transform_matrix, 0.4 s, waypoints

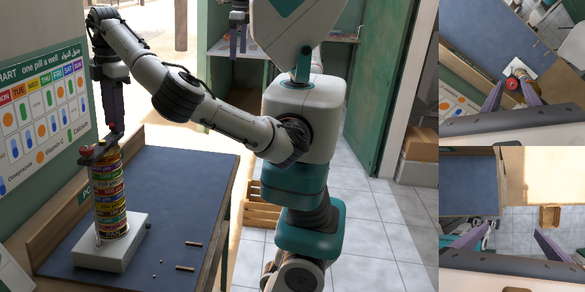R 373 -414 1279, 0 0 -100, 0 -100 0, 128. L 489 300 1216, 0 0 -100, -85 53 0, 48. Base. Camera -65 1078 1596, 29 -86 -43, -94 -33 3
right matrix: 1.000 0.000 0.000 0.373 0.000 -1.000 0.000 -0.414 0.000 0.000 -1.000 1.279; gripper: 0.128
left matrix: -0.528 -0.849 -0.002 0.489 -0.849 0.528 -0.001 0.300 0.002 0.001 -1.000 1.216; gripper: 0.048
base: 0.000 0.000 0.000

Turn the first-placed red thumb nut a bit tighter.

right matrix: 1.000 0.000 0.000 0.373 0.000 -1.000 0.000 -0.415 0.000 0.000 -1.000 1.279
left matrix: 0.234 -0.972 -0.001 0.487 -0.972 -0.234 -0.001 0.310 0.001 0.001 -1.000 1.242
